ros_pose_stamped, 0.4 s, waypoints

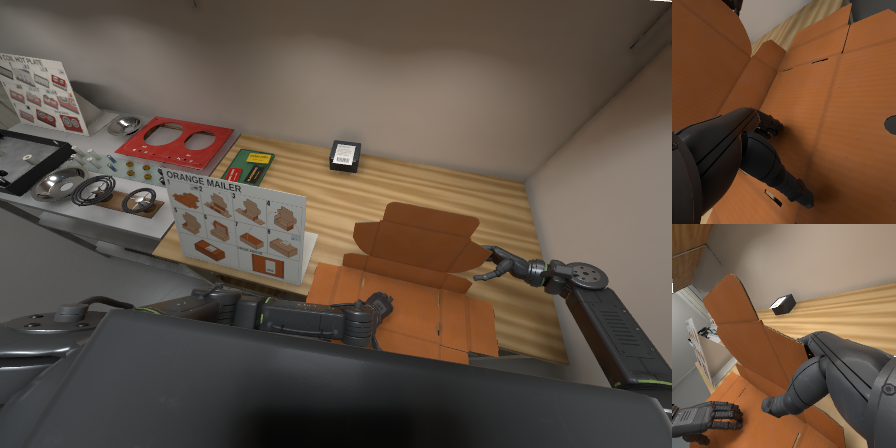R 383 -305 1018, -29 88 -39, 96 25 -14, 56, tips 13 6 104, 18 76 105, 3 74 105, -11 73 102, -23 75 92. L 252 -91 877, -3 3 -100, -72 69 4, 81, tips 13 11 103, 18 -90 104, 3 -89 105, -11 -90 102, -24 -88 85. Base. Head 8 58. Camera 118 11 1566, 53 8 -85, 14 -99 0
right_pose: {position: {x: 0.3829, y: -0.3048, z: 1.0179}, orientation: {x: -0.539, y: -0.634, z: -0.289, w: 0.473}}
right_gripper: {position: 0.0562}
right_thumb: {thumb_x: 0.0127, thumb_y: 0.0058, thumb_z: 0.1044}
right_index: {index_x: 0.0177, index_y: 0.0757, index_z: 0.1051}
right_middle: {middle_x: 0.0032, middle_y: 0.0736, middle_z: 0.1051}
right_ring: {ring_x: -0.0105, ring_y: 0.0734, ring_z: 0.1019}
right_little: {little_x: -0.0233, little_y: 0.0750, little_z: 0.0917}
left_pose: {position: {x: 0.2519, y: -0.0907, z: 0.8769}, orientation: {x: 0.393, y: -0.919, z: -0.021, w: 0.005}}
left_gripper: {position: 0.0806}
left_thumb: {thumb_x: 0.0127, thumb_y: 0.0108, thumb_z: 0.1032}
left_index: {index_x: 0.0175, index_y: -0.0898, index_z: 0.1039}
left_middle: {middle_x: 0.0027, middle_y: -0.0891, middle_z: 0.1054}
left_ring: {ring_x: -0.0105, ring_y: -0.0901, ring_z: 0.1018}
left_little: {little_x: -0.0238, little_y: -0.0881, little_z: 0.0854}
base: {forward: 0.0000, left: 0.0000, turn_left: 0.000}
head: {pan: 0.143, tilt: 1.011}

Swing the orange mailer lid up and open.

right_pose: {position: {x: 0.3207, y: -0.2994, z: 0.9682}, orientation: {x: -0.349, y: -0.875, z: -0.237, w: 0.239}}
right_gripper: {position: 0.0535}
right_thumb: {thumb_x: 0.0128, thumb_y: 0.0053, thumb_z: 0.1044}
right_index: {index_x: 0.0177, index_y: 0.0709, index_z: 0.1051}
right_middle: {middle_x: 0.0031, middle_y: 0.0731, middle_z: 0.1051}
right_ring: {ring_x: -0.0105, ring_y: 0.0737, ring_z: 0.1026}
right_little: {little_x: -0.0231, little_y: 0.0754, little_z: 0.0916}
left_pose: {position: {x: 0.2496, y: -0.0911, z: 0.8671}, orientation: {x: 0.388, y: -0.921, z: -0.040, w: 0.016}}
left_thumb: {thumb_x: 0.0128, thumb_y: 0.0108, thumb_z: 0.1032}
left_index: {index_x: 0.0175, index_y: -0.0906, index_z: 0.1037}
left_middle: {middle_x: 0.0097, middle_y: -0.0958, middle_z: 0.1055}
left_ring: {ring_x: -0.0106, ring_y: -0.0900, ring_z: 0.1018}
base: {forward: -0.0001, left: -0.0001, turn_left: 0.000}
